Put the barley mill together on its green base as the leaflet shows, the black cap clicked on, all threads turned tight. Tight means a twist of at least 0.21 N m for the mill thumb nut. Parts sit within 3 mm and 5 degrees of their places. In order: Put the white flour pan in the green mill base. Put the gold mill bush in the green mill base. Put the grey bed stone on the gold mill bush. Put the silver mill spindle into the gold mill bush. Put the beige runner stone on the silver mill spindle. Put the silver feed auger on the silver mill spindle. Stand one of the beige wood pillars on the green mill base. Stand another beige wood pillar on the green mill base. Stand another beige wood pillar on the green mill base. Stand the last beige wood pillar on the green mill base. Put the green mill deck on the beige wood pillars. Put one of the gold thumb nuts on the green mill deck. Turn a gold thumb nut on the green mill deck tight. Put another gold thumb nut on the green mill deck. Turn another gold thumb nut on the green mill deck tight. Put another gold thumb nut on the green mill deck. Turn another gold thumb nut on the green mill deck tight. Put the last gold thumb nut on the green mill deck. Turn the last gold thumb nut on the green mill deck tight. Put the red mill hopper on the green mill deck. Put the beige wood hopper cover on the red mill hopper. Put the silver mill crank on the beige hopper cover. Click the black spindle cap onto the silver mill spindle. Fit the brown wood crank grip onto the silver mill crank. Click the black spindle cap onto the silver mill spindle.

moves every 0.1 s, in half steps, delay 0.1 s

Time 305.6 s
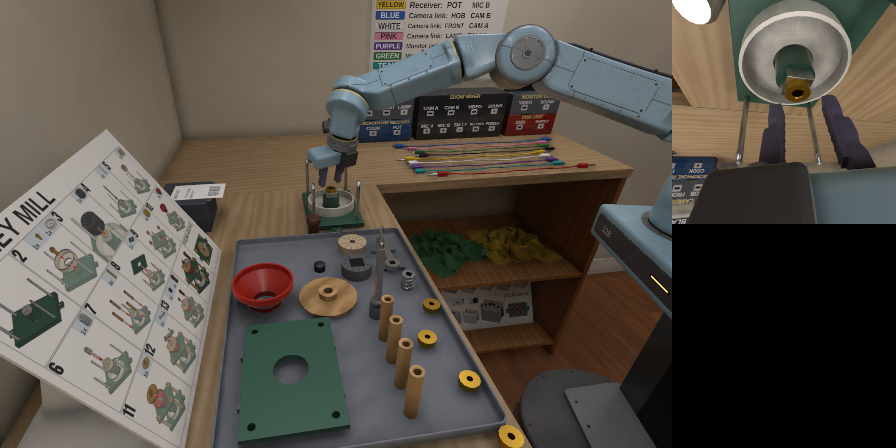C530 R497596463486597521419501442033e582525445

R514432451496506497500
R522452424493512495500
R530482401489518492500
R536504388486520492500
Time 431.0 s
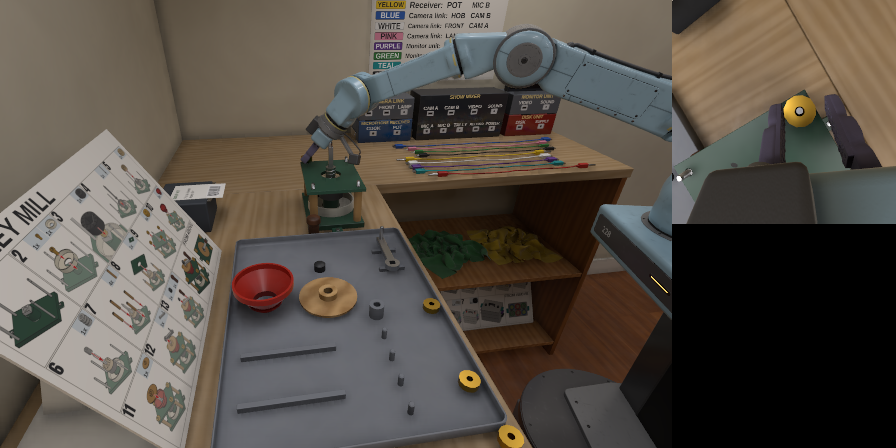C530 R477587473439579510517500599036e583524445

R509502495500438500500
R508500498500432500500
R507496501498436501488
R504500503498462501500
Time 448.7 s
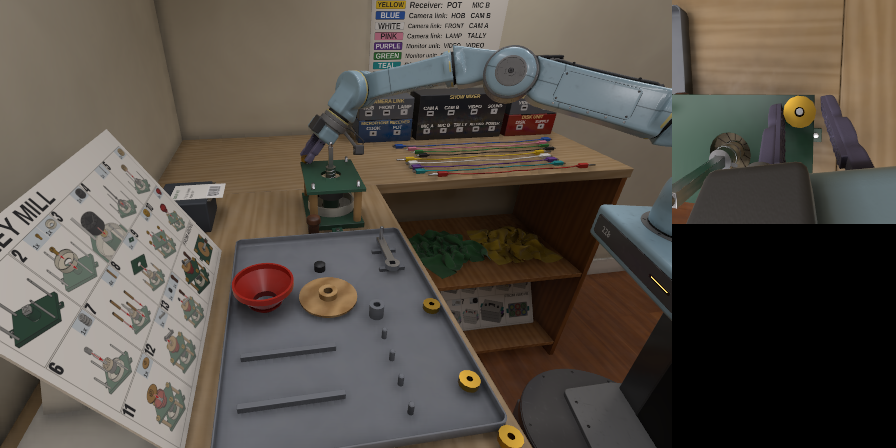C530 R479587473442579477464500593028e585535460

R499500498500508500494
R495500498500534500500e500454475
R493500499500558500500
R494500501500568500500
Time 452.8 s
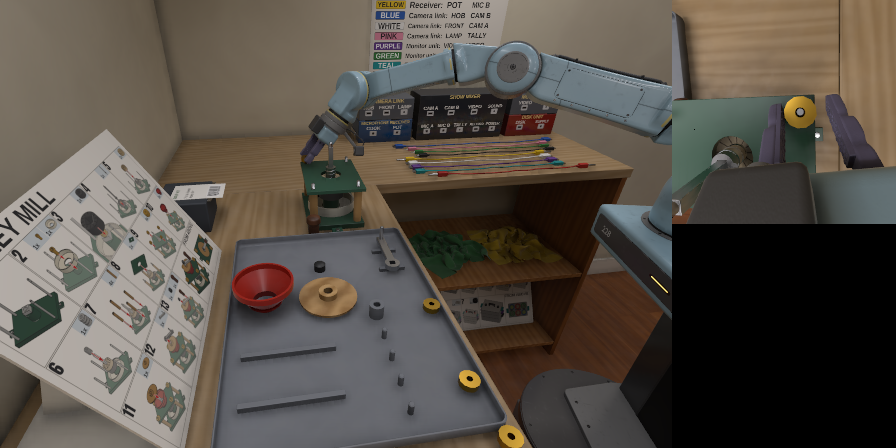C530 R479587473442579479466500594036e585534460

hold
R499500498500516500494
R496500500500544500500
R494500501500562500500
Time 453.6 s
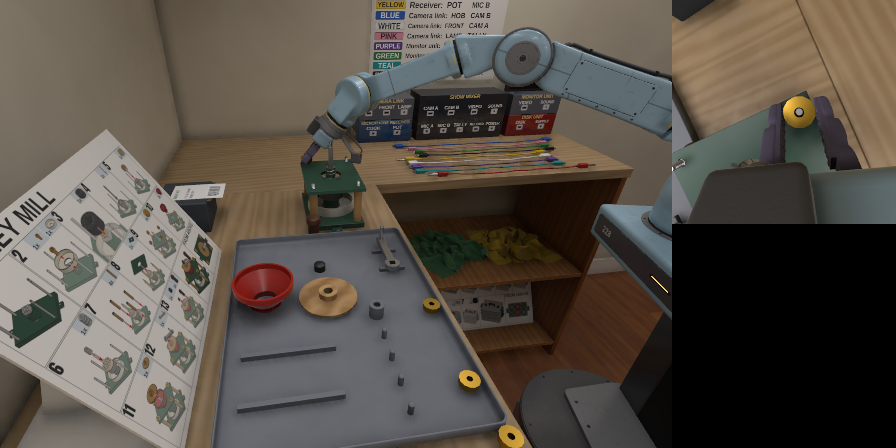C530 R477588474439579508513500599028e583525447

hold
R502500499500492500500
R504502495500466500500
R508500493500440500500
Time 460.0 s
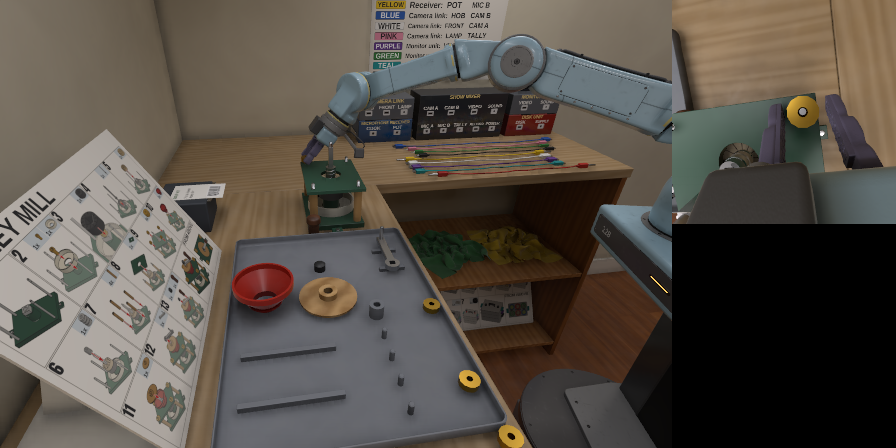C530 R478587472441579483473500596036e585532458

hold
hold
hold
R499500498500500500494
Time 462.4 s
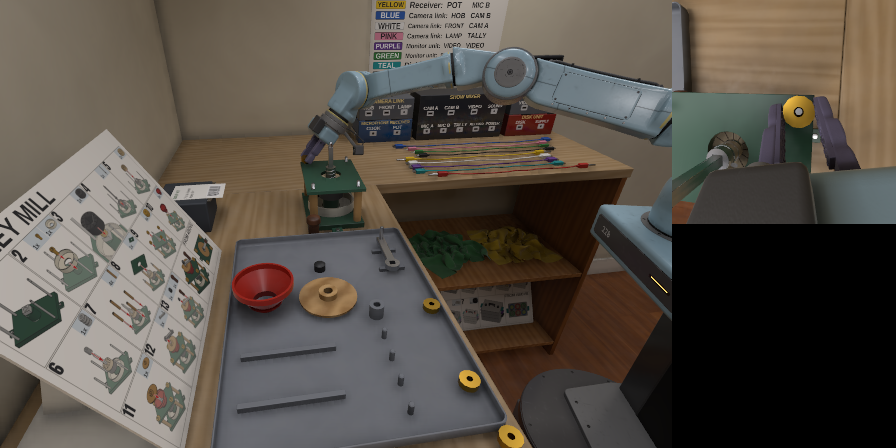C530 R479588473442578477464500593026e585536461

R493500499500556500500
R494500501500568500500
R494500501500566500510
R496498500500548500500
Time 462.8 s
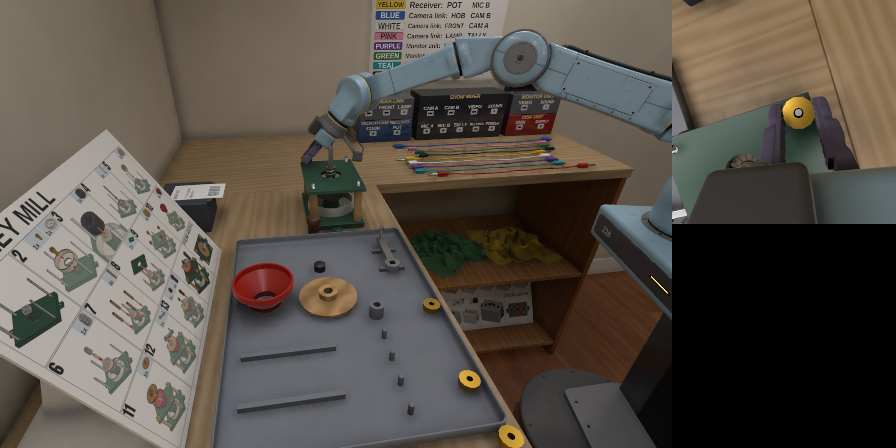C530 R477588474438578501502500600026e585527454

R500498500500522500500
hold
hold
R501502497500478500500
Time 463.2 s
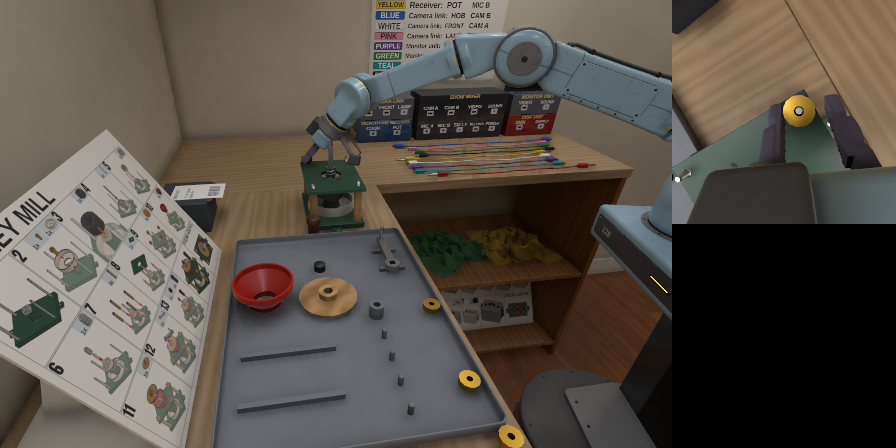C530 R477588474439579511518500598036e583524446

R505502493500450500500
R510500497500434500500
R508498498500430500500
R506498503500442500488
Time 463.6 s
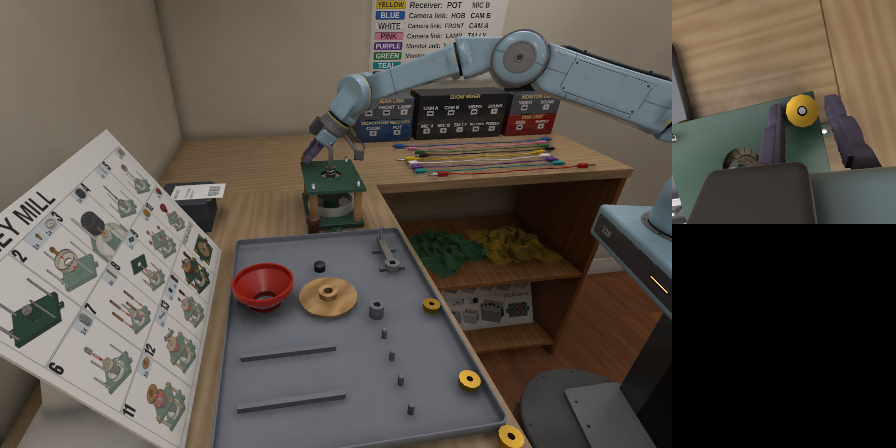C530 R478588473439579489482500598036e586527456

R505500504498470501500
hold
R502500499500500500493
hold
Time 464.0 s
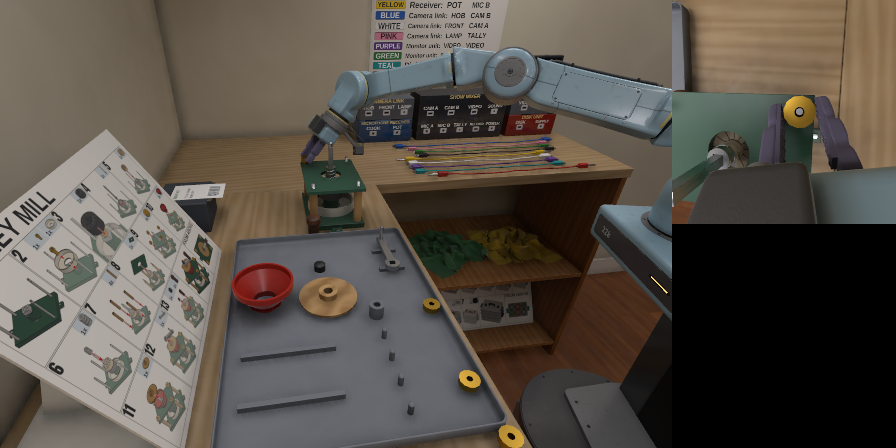C530 R479588473442578477463500593027e586536461

hold
R499500498500512500500
R495500498500540500500e499448469
R493500499500564500500
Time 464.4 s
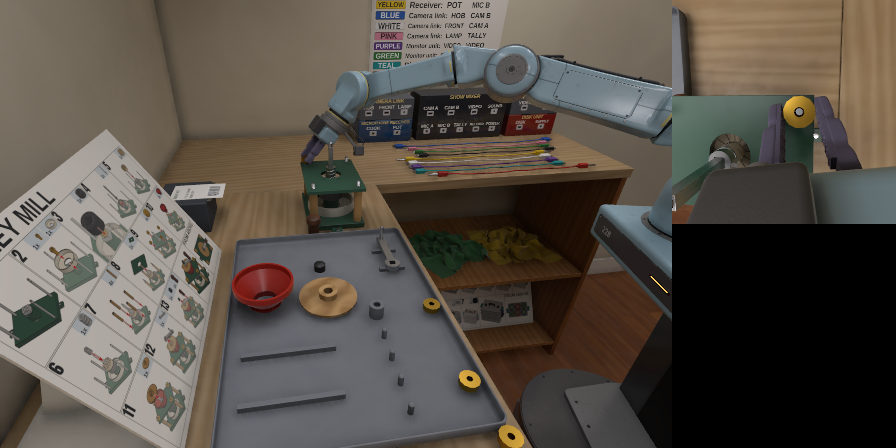C530 R479588473442578479466500594027e586535461

R492502502499572498500
R495500503500560500500
R496500502500536500500
hold
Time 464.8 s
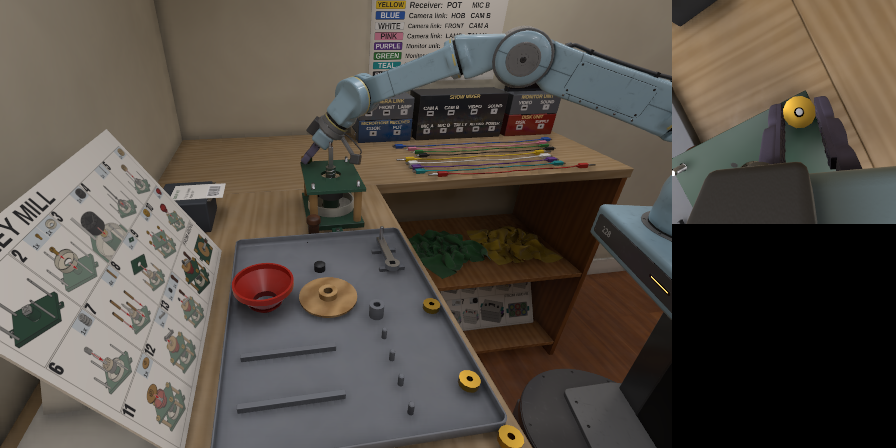C530 R477588474439578509515500599027e583525447

hold
R500500500500502500510
R500500500500502500509
hold
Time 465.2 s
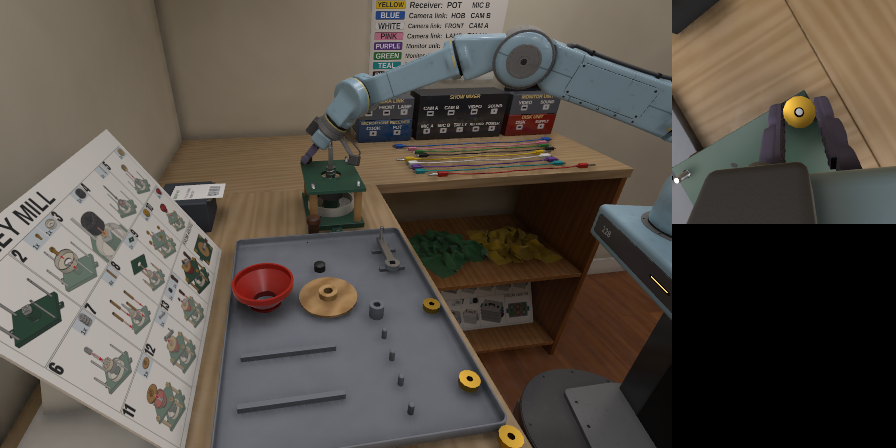C530 R477588474439579511518500598029e583524445

hold
hold
R503500498500482500500
R506500494500452500500
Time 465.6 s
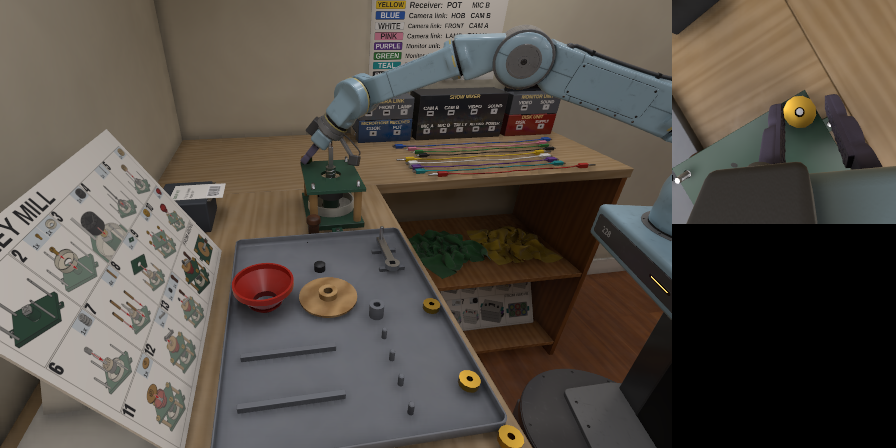C530 R477588473439579510516500599036e583524445

R510500497500436500500
R509500500500430500500
R505498502500440500488
R504500503498466501500
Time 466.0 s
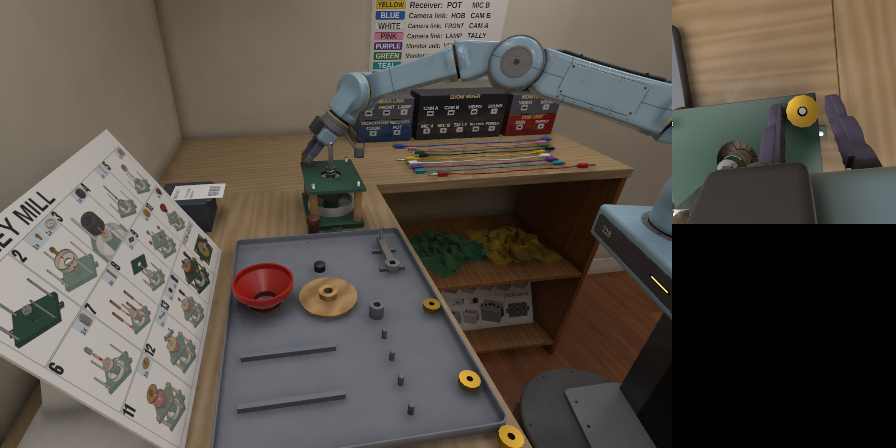C530 R479588473441579483471500596036e586530458

R502500499
hold
R502500499500500500494
hold
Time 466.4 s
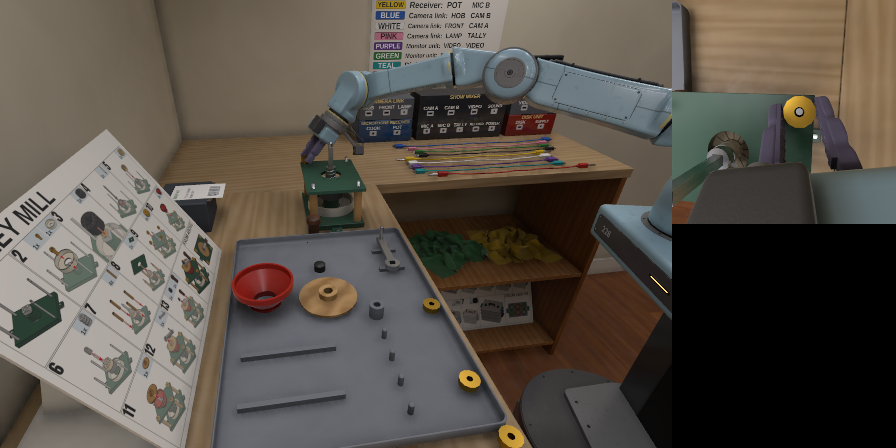C530 R479588473442578477463500593027e585536460

R499500498500512500500
R495500498499538498500
R493500499499562498500
R492500502500570500500
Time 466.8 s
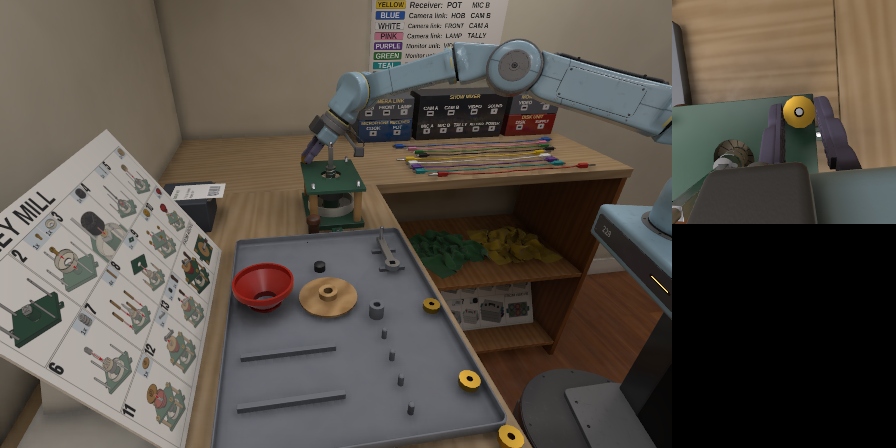C530 R478588473440579488480500598027e585532459

R494500501500564500510
R496500502500540500509
R498498501
hold
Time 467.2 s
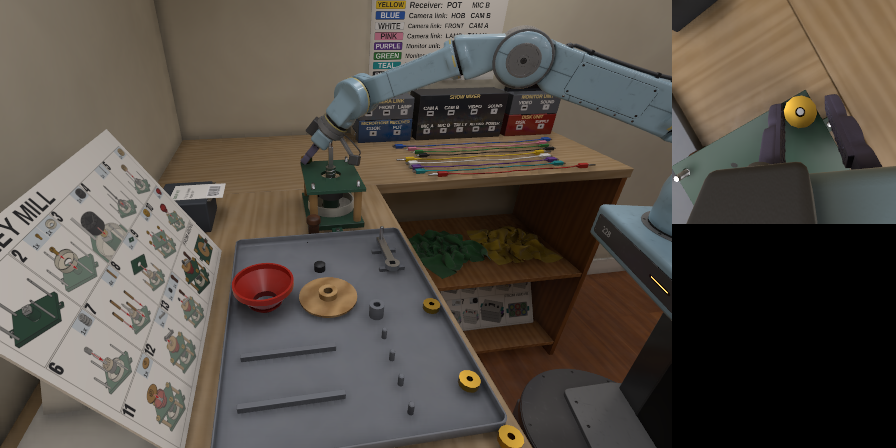C530 R477588474439579510517500599036e583525446

R500500500500496500500
R504502495500470500500
R508502493500444500500
R508498498500434500500
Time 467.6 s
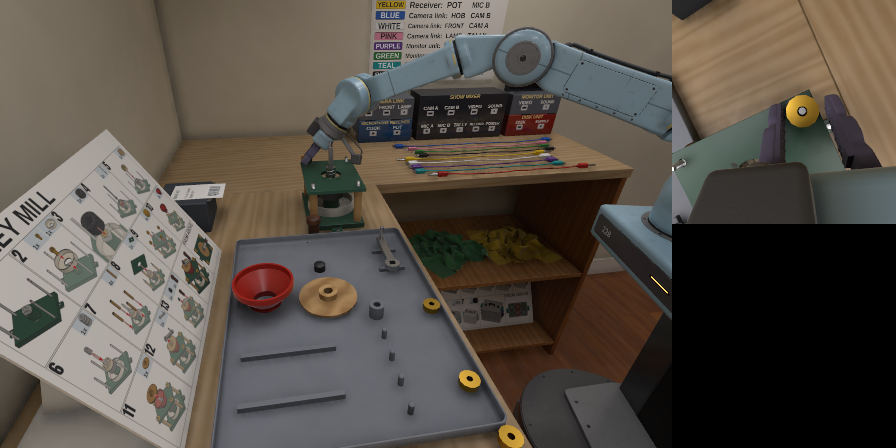C530 R478588473439579502503500600036e584525449

R507498501500432500488
R506500503498452501500
R505500504498480501500
R501498497498494501495
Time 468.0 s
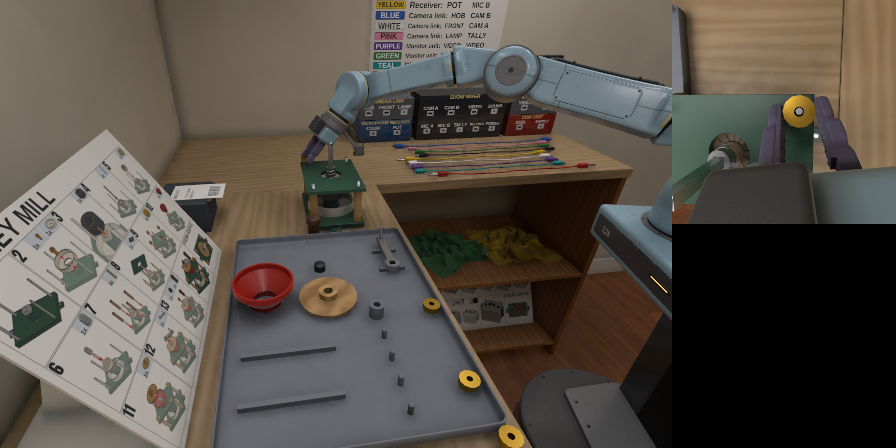C530 R479588473442579478464500593027e585535460

hold
R496498497500520500500
R492498498500550500500e499440462
R491500500500566500500
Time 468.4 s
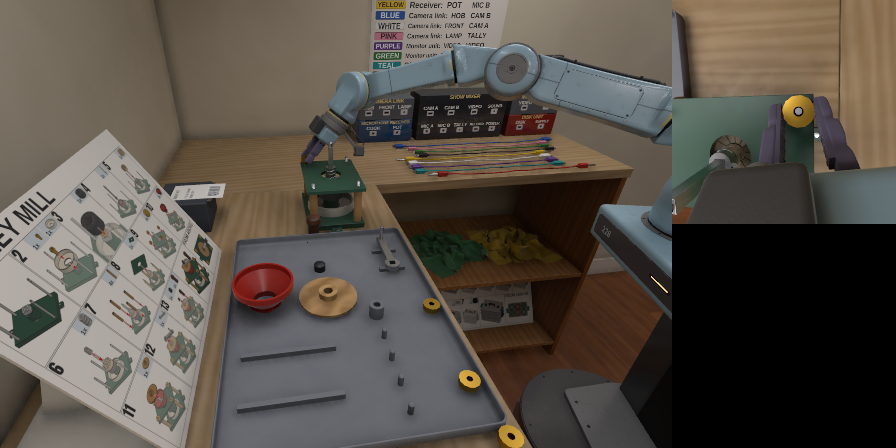C530 R479588473441579483473500596026e586534460

R494500501500568500500
R494498501500556500510
R497498499500530500500
hold
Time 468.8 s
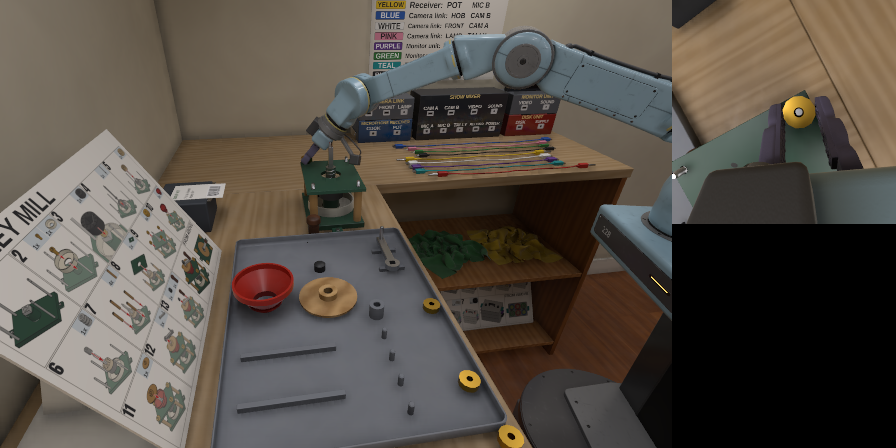C530 R477588474439579510517500599032e583525446

hold
R501502497500486500500
R503502494500458500500
R507500496500438500500
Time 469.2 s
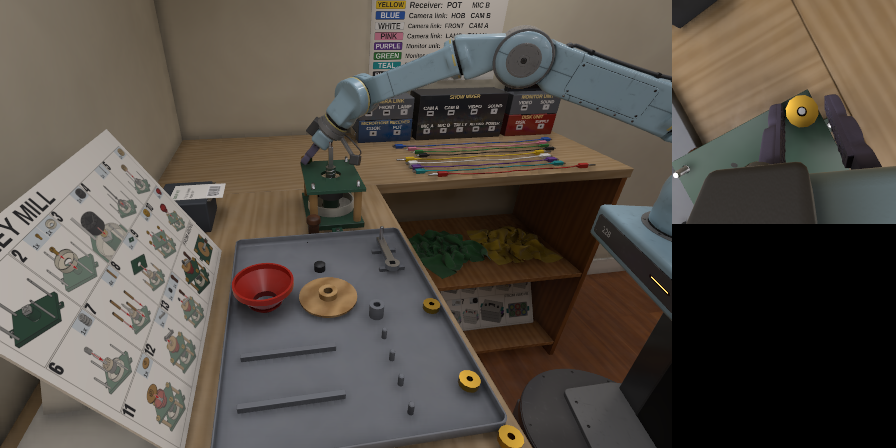C530 R477588473439579508514500599036e583524446

R509498500500432500500
R508498502500436500488
R505500504498462501500
R502500503498486501500
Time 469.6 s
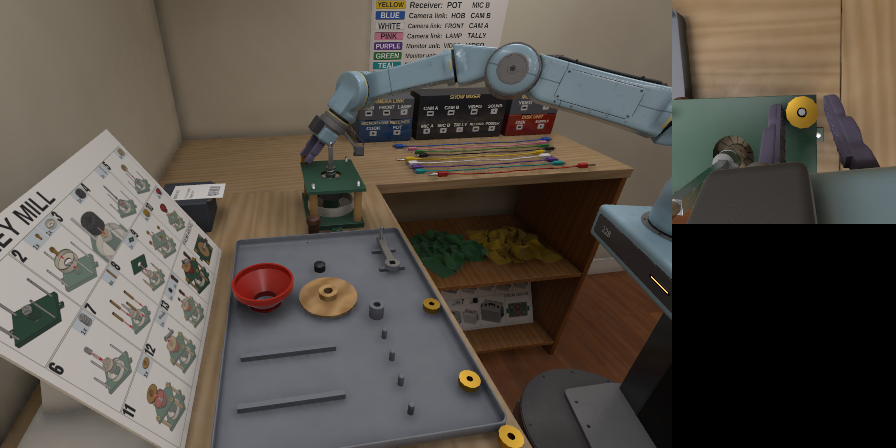C530 R479588473442579478465500594031e585533459

hold
R502500499500500500494
hold
R499500498500508500500
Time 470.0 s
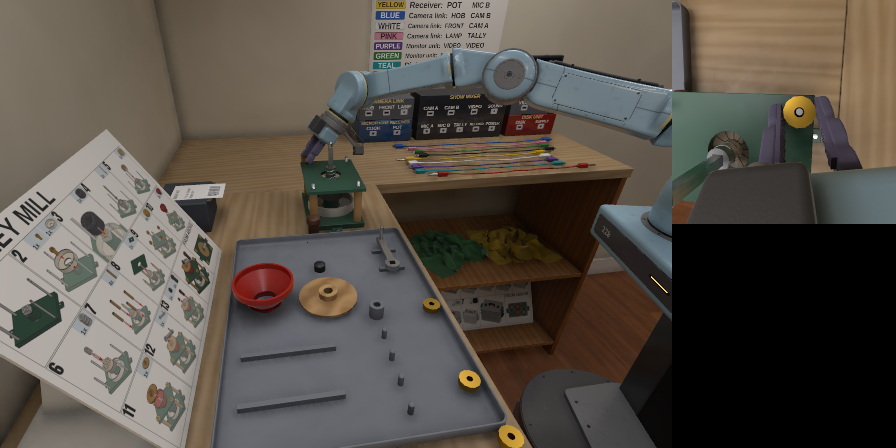C530 R479588473443579477463500593027e585536460

R496500500500532500500
R493500499500558500500
R492500502500568500500
R494500501500566500510
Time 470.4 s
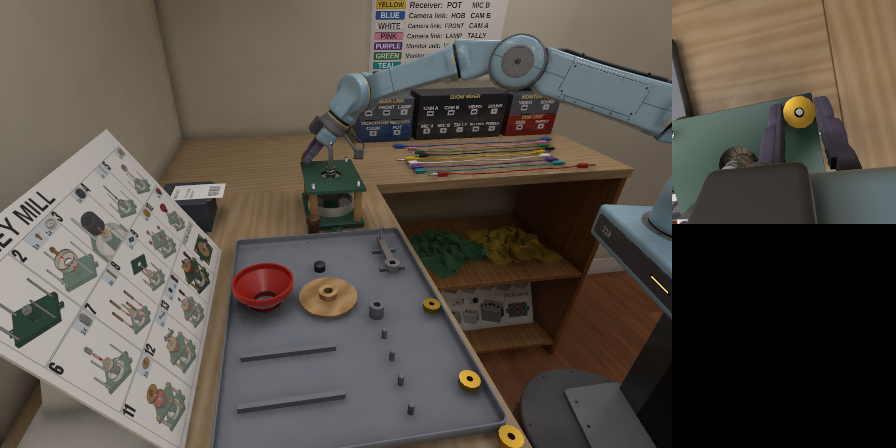C530 R478588473438579494491500600027e585529456

R496500502500546500509
hold
hold
hold
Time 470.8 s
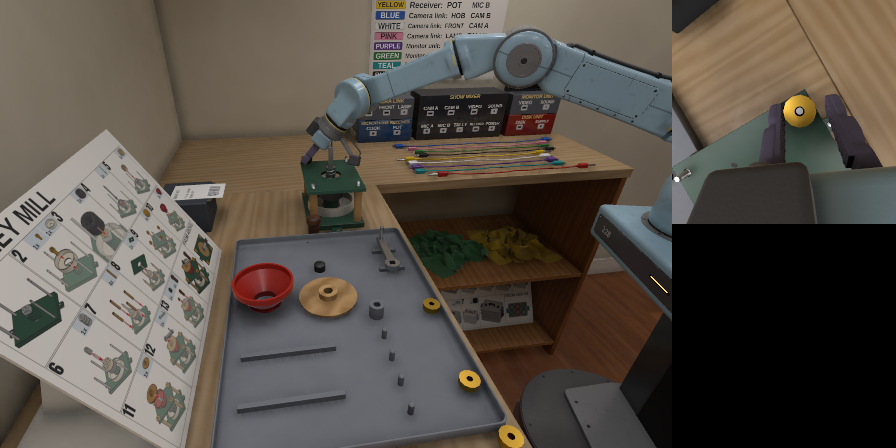C530 R477588474439579510518501598036e583524445

R503500498502478499500
R506500494502448499500
R507500496500432500500
R506500499498430501500
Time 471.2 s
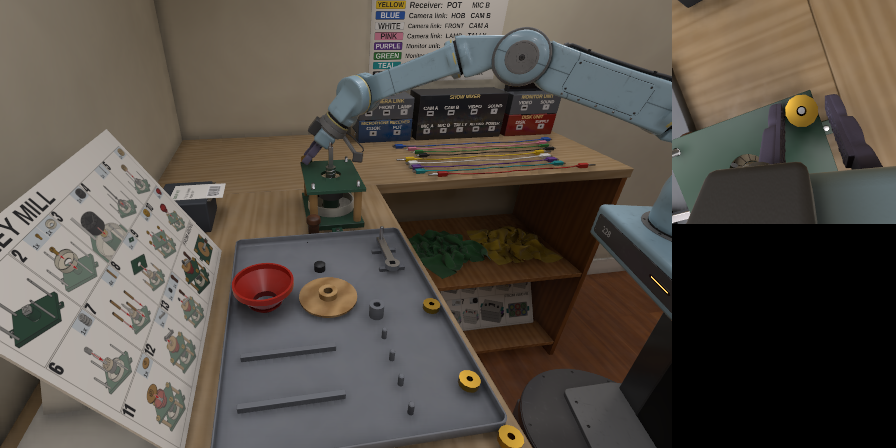C530 R478588473439579496494500600036e584526451

R507500501498446501488
R505500504498474501500
R502498499
R500500500500498500500
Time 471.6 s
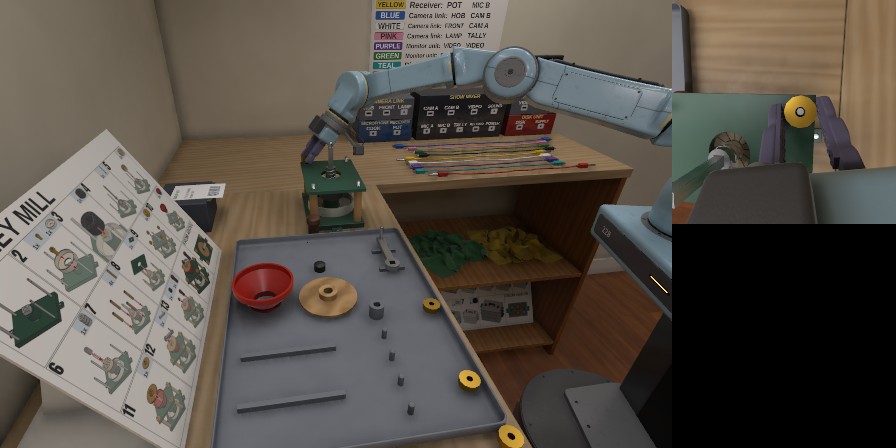C530 R479588473442578477463500593027e585536460

R501500497500500500495
R501500497500500500500
R499500498500516500500
R495502498499544498500
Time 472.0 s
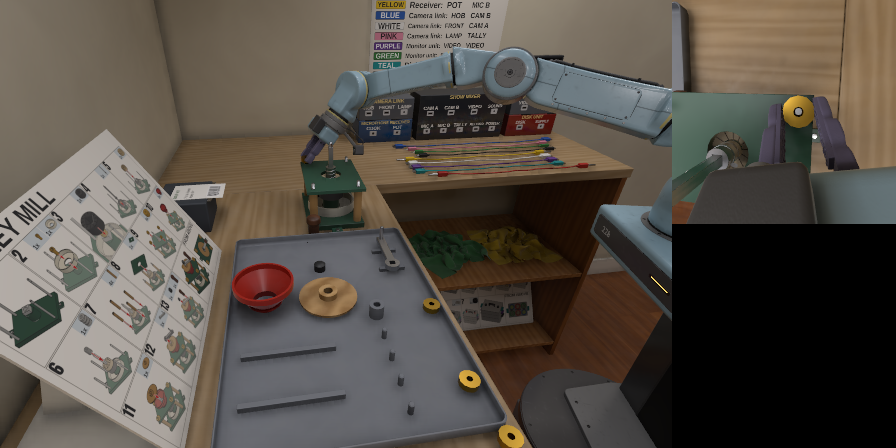C530 R479588473442578478464500593026e585536460

R493502499499562498500e494442444
R493502499500568500507
R494500501500560500500
R496500500500534500500
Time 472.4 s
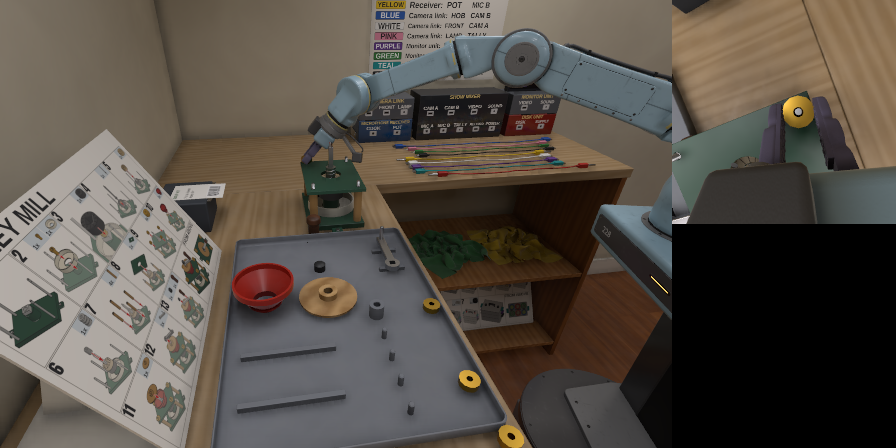C530 R477588474438579505509500600026e584526450

hold
hold
hold
hold
R500500500500502500511
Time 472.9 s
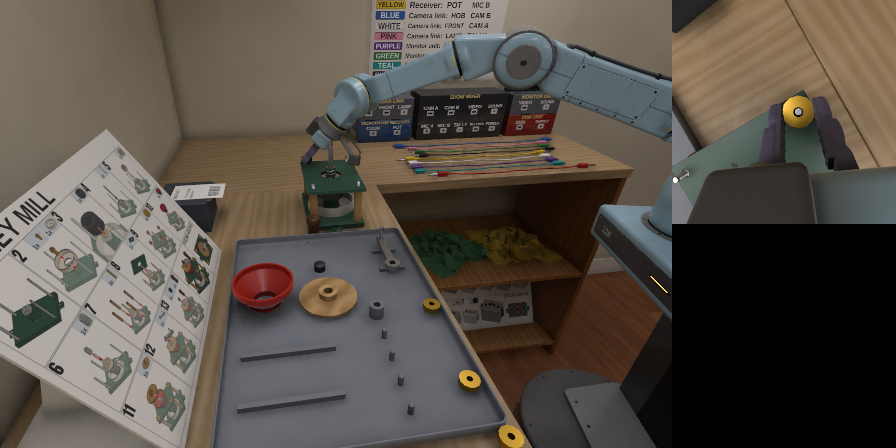C530 R477588474439579511517500598026e583525445

hold
hold
R500500500
R501500497500490500500
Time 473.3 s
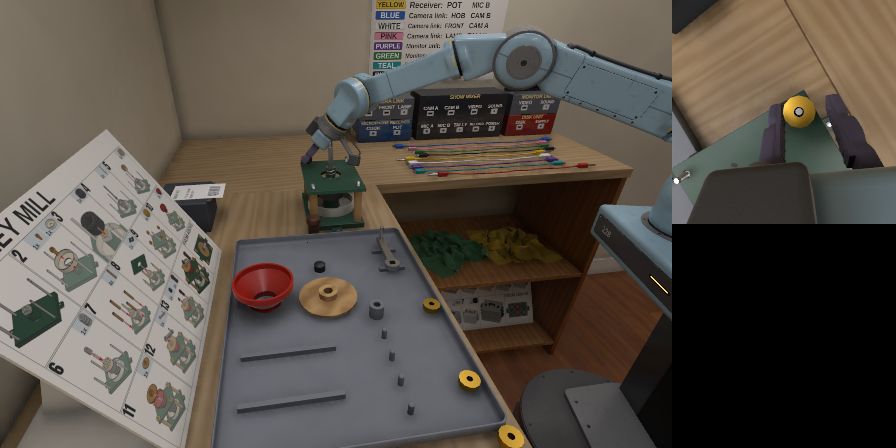C530 R477588474439579511518500598037e582525444

R503502494500464500500
R509502495500442500500
R509500500500432500500
R508496502498432501487
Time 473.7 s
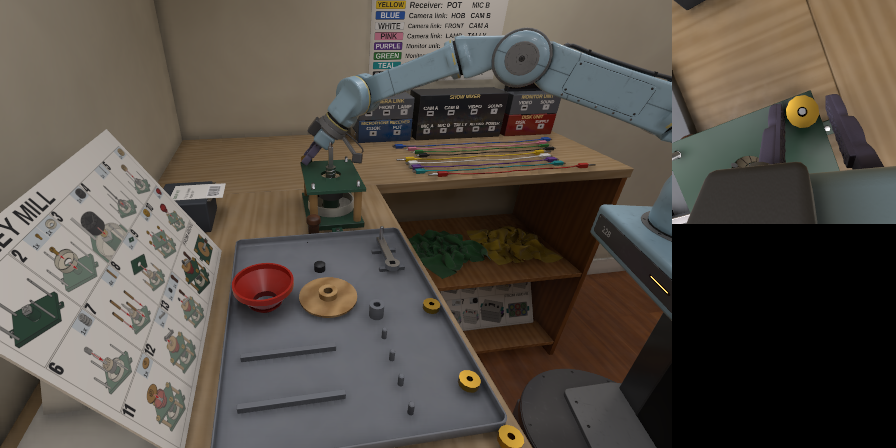C530 R478588473439579497495500600037e585526452

R505500504498458501500
R502500503498484501500
hold
R499500498500502500500
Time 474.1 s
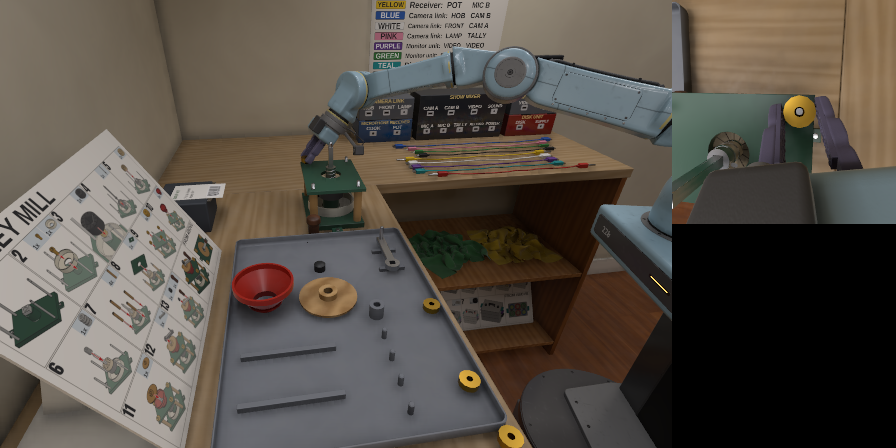C530 R479588473442579477463500593027e585536460

R497500499500526500494
R493500499500554500500
R492500502500568500500
R492502502500568500510
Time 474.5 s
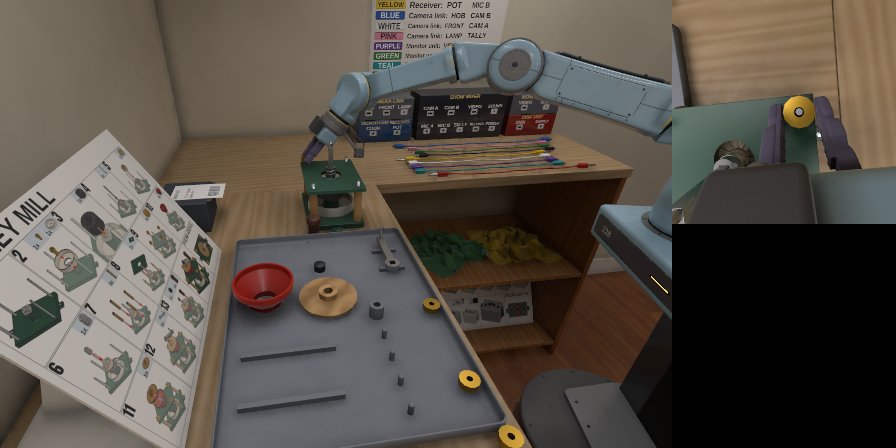C530 R478588473439578489482500598027e585529457

R495500503500552500509
R498498501500524500500
hold
hold
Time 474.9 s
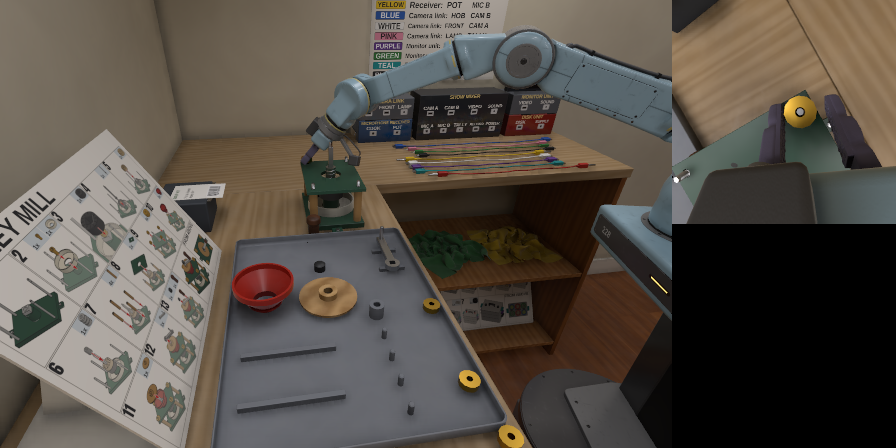C530 R477588474439579511518501598036e583524445

R502500499502482499500
R506502494500454500500
R509502495500436500500
R507498501500430500500
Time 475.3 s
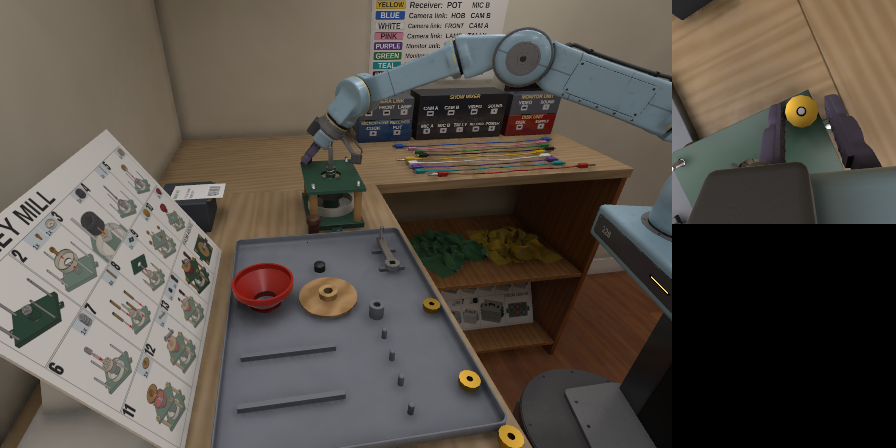C530 R478588473438579501502500600036e584525451

R505498502498440501488
R505500504498468501500
hold
R501498497500498500494
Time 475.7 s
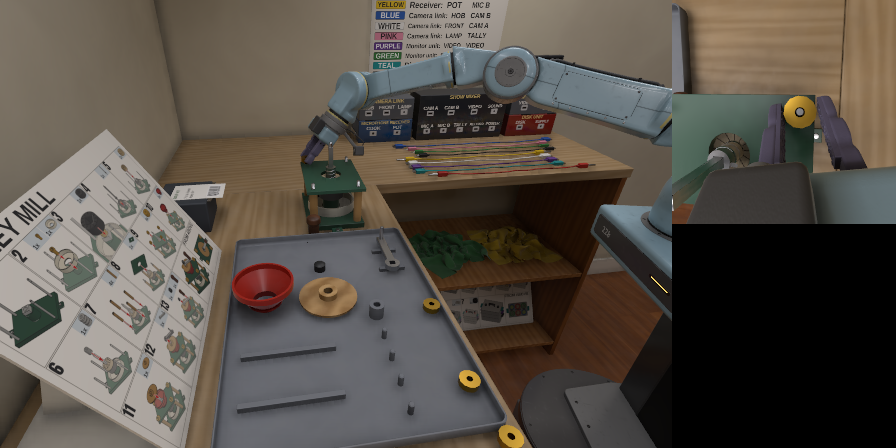C530 R479588473442579477464500593027e585536460

hold
hold
R499498498500512500500
R495498498500538500500
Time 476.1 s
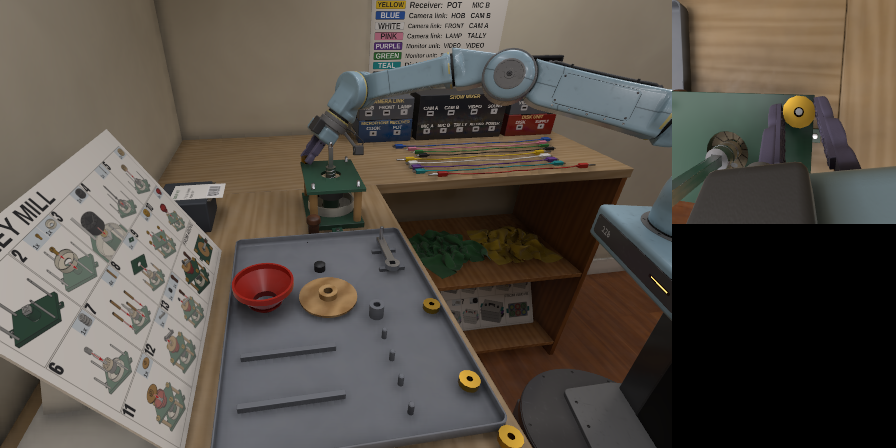C530 R479588473443579477463500593026e585536460

R493498499500560500500
R494500501500568500500
R494500501500564500510
R497498499500542500500
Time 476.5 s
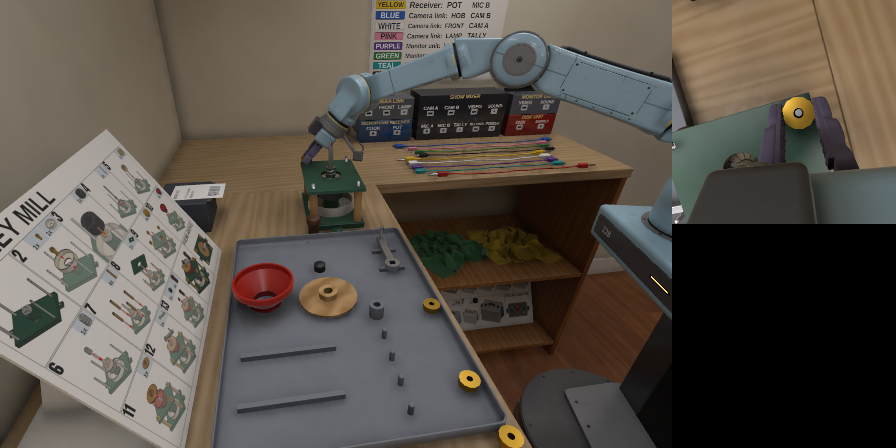C530 R478588474438579496493500600026e584526452

hold
hold
R500502500500496500500
R503502496500470500500
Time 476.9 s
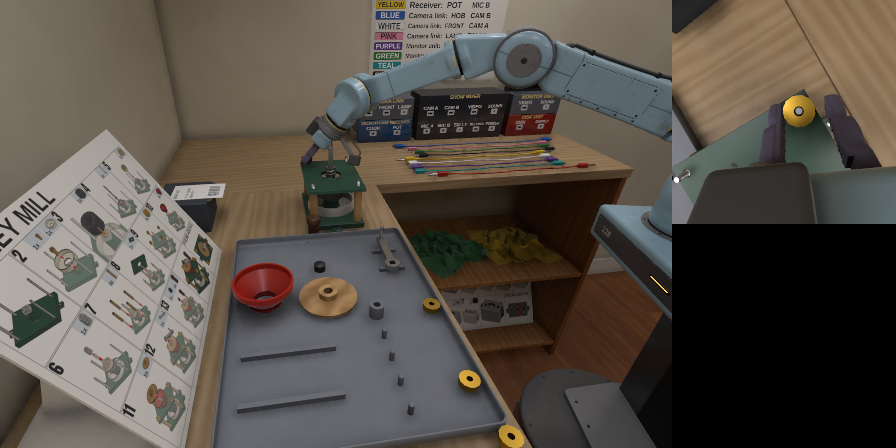C530 R477588474439579511518500598036e583524445

R508500493500444500500
R509498500500432500500
R507498501500430500488
R506500503498452501500
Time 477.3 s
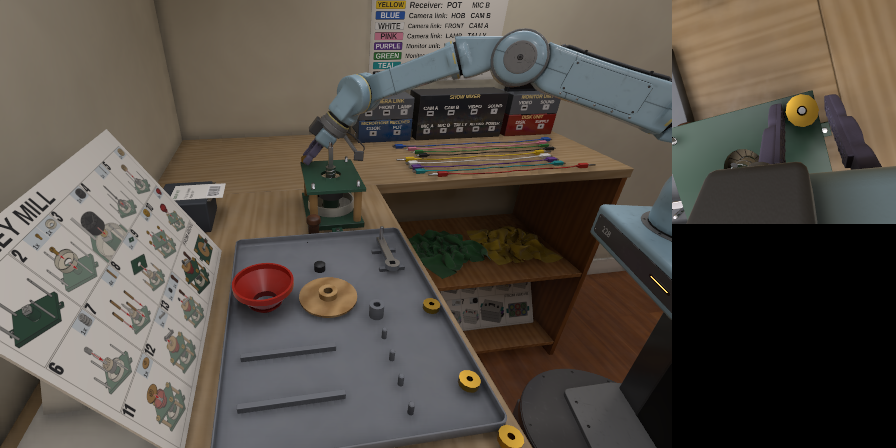C530 R478588473439579490484500599036e586528456

R504500503498478501500
R502498499500494500493
R500498500500500500500
R496500497500522500500
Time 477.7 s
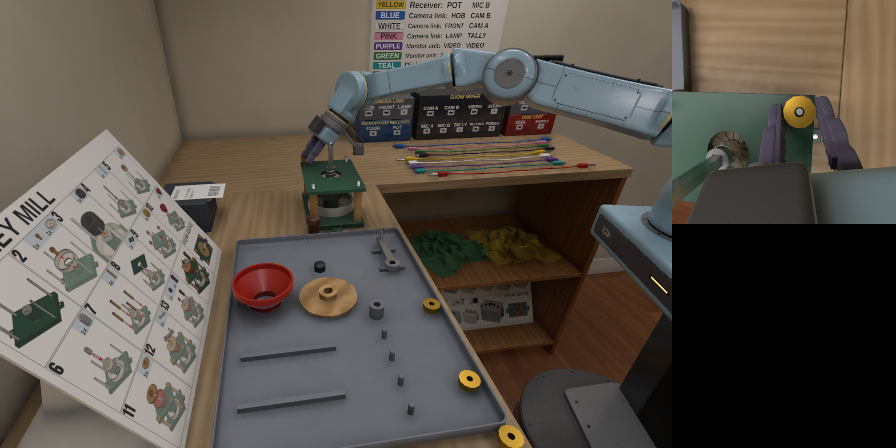C530 R479588473443579477463500593027e585536461

R493500499500550500500e502438462
R492500502500566500500
R492500502500570500500
R495500503500554500510
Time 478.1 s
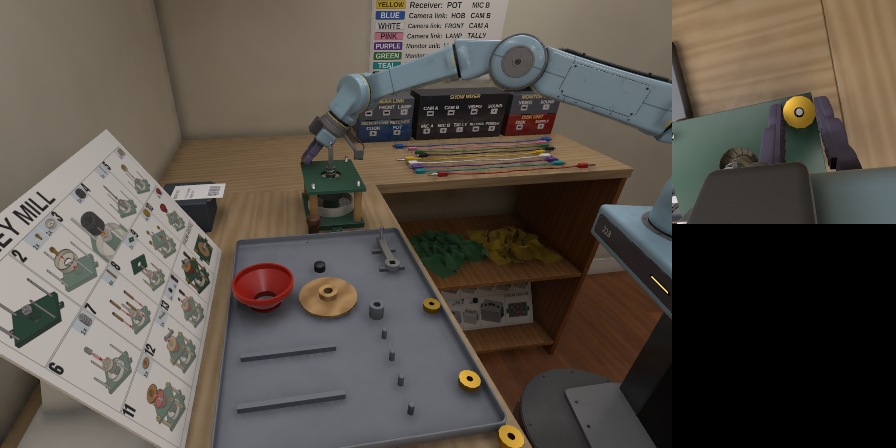C530 R478588473438579495493500600027e585527454

R498498501500528500509
hold
hold
hold
